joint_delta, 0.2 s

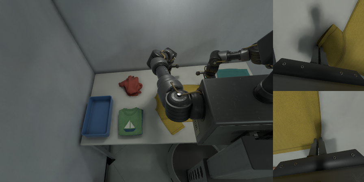R joints 74 2 -114 68 -62 -3 -113, 506 -62 14, -5 0 -100, 100 0 -5, 5. L joints 76 14 -121 52 -57 11 -136, 595 241 14, -5 0 -100, -100 0 5, 4. Torso joints 826. Base. Camera -210 346 1074, 55 13 -83, 2 -99 -14

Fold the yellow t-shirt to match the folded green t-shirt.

R498500498504500494504499 L498505502509503493503500
